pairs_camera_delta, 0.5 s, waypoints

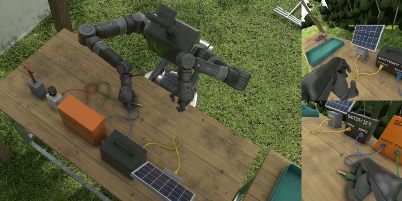R -94 23 1763, 30 57 76, -28 82 -50, 15, tips 17 25 106, 17 68 108, 6 44 74, -10 40 66, -22 39 59. L 112 24 1483, -39 60 70, -44 -79 43, 15, tips 17 -26 106, 17 -68 108, 7 -43 74, -10 -40 66, -22 -39 60. Base. Camera 1527, 6 -51 -86

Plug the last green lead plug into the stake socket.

R: position x=+0 y=-1 z=-1 grip=-10 thumb thumb_x=+0 thumb_y=+6 thumb_z=+1 index index_x=+1 index_y=-9 index_z=+0 middle middle_x=+0 middle_y=+0 middle_z=+0 ring ring_x=+0 ring_y=+1 ring_z=-1 little little_x=+1 little_y=+0 little_z=+0 | L: position x=+0 y=+0 z=+0 rotation rx=+0.0 ry=+0.0 rz=+0.0 thumb thumb_x=-1 thumb_y=+1 thumb_z=+0 index index_x=+0 index_y=+0 index_z=+0 middle middle_x=+0 middle_y=-1 middle_z=-1 ring ring_x=+0 ring_y=+0 ring_z=-1 little little_x=+0 little_y=+0 little_z=+0
